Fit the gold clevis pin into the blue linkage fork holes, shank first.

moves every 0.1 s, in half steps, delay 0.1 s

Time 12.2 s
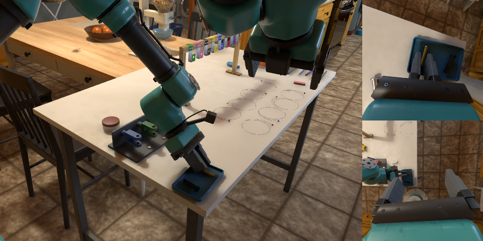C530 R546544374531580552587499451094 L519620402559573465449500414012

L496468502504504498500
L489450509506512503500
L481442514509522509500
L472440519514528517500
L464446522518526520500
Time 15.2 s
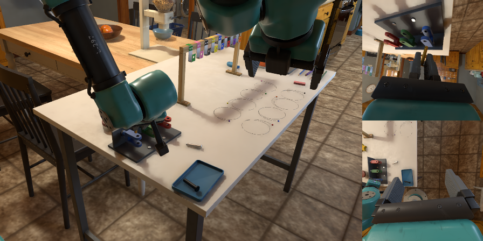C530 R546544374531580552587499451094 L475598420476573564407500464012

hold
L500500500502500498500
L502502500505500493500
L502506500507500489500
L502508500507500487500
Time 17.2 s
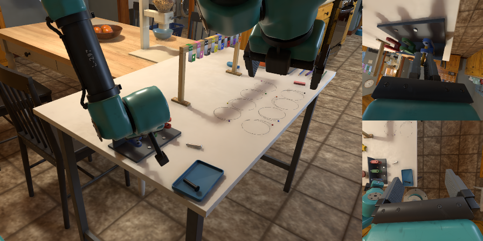C530 R546544374531580552587499451094 L476605420482572567407510465012

L500512500500500502500
L500510500496500502500
L500508498486500497500
L502508496473500493500
L502506496469500491500
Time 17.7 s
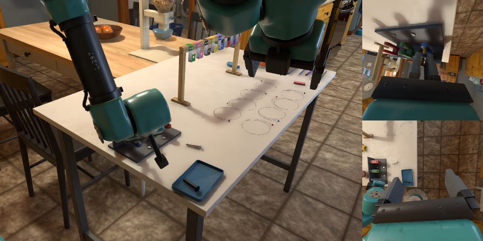C530 R546544374531580552587499451094 L475608420482575564407508464012

L502504496469500489500
L502502496467500489500
L502500496467500491500
L502502498469500491500
L502502498471500491500
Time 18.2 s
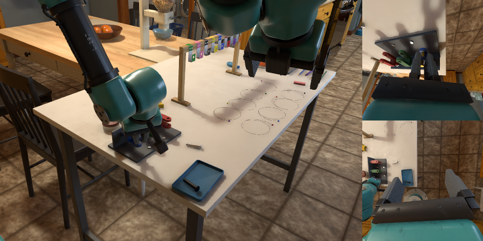C530 R546544374531580552587499451094 L476609419490593535408504462012

L502500498481500494500
hold
hold
L500500500
hold
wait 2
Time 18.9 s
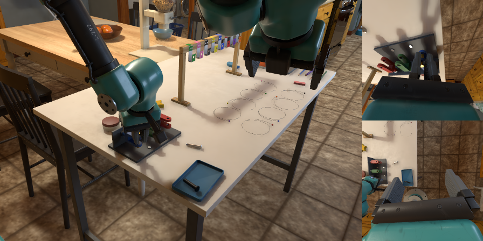C530 R546544374531580552587499451094 L476609419493597525408503462012

L500500500500500500512
hold
hold
hold
L500498500500500500509
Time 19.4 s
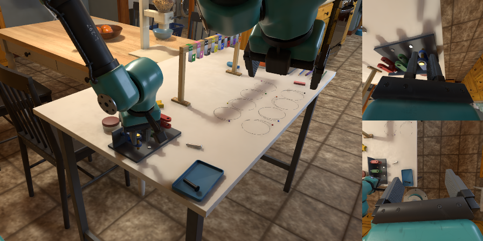C530 R546544374531580552587499451094 L476609419493597525408503462024

L500488500
L498474498502500498516
L491452491501504488500
L482434484500506476523
L473426477501508470500
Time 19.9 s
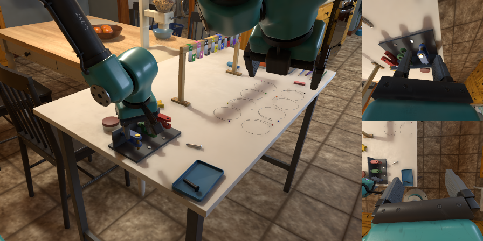C530 R546544374531580552587499451094 L474599417503597525407512464057

L467430471501508470513
L471448477500506476500
L478468484498504484500
L489484491
L498494496500500498500
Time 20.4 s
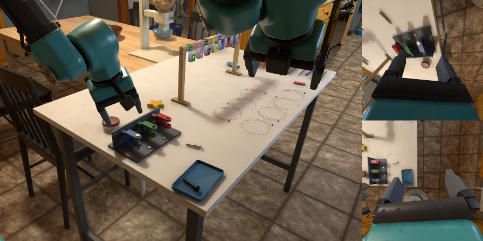C530 R546543374531580552587499451094 L467586411522594525410529469070

hold
L500502500
hold
hold
L500500500
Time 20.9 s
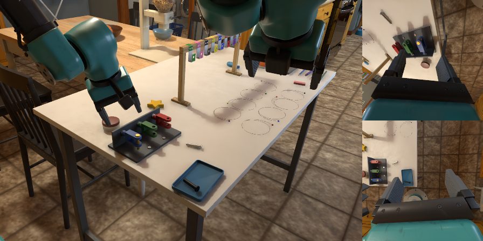C530 R546544374531580552587499451094 L467586411522594525410530469070

hold
hold
hold
hold
hold
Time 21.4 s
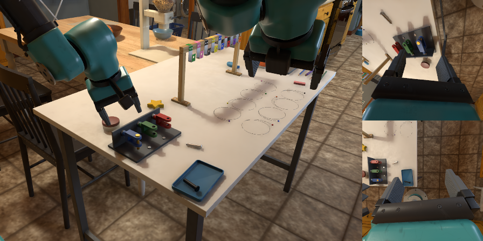C530 R546544374531580552587499451094 L467586411522594525410530469070

done
